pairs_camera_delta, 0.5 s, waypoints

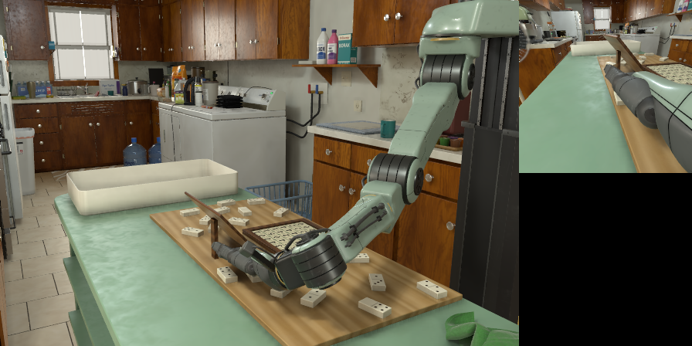R -77 240 907, -64 71 28, -5 -41 91, 33, tips 69 124 89, 34 168 120, 6 184 122, -22 174 115. Camera 446, 0 -98 -22

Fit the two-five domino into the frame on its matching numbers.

position x=+16 y=+7 z=-41 rotation rx=-3.6 ry=-3.4 rz=-2.8 grip=-1 thumb thumb_x=+1 thumb_y=+0 thumb_z=+0 index index_x=+0 index_y=+3 index_z=-5 middle middle_x=+0 middle_y=+0 middle_z=+0 ring ring_x=-3 ring_y=-6 ring_z=+6
